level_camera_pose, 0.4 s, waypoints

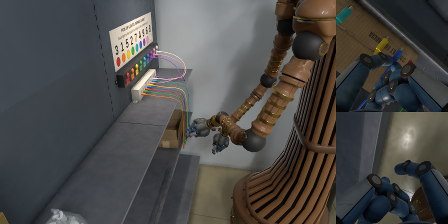R 322 1260 1603, -29 95 9, 68 27 -68, 0, tips 0 28 136, 20 1 179, 0 -25 92, -20 0 178. L 85 949 1413, -74 59 32, 54 81 -24, 0, tips 0 -28 136, 10 0 178, 0 26 89, -10 0 178. Base. Camera 1641, -2 48 88, 100 5 0
R580815651471595509568527432000t500500500i500500500m500500500r500500500 L521737603426559532554581476000t500500500i500500500m500500500r500500500 B500500500

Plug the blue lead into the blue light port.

Rt500507486m500502513 Lt500494489i485499491m500499513r515500491
